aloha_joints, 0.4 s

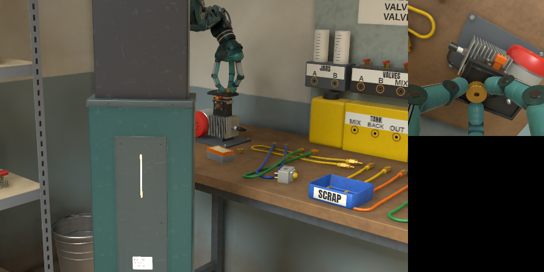R joints 17 44 46 -37 -107 -70, 535 -204 190, 0 0 -100, 68 73 0, 23, tips 0 -19 152, 17 10 153, -17 10 152. Torso joints 818. Base. Camera -1410 -169 505, 97 2 -24, 3 -100 1
[0.293, 0.775, 0.806, -0.648, -1.866, -1.217, 0.15, 0.000, -0.019, 0.152, 0.017, 0.010, 0.153, -0.017, 0.010, 0.152, 0.818, 0.000, 0.000, 0.000]

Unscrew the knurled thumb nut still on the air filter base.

[0.293, 0.775, 0.805, -0.648, -1.865, -1.216, 0.03, 0.000, -0.015, 0.151, 0.011, 0.007, 0.150, -0.012, 0.007, 0.151, 0.818, 0.000, 0.000, 0.000]
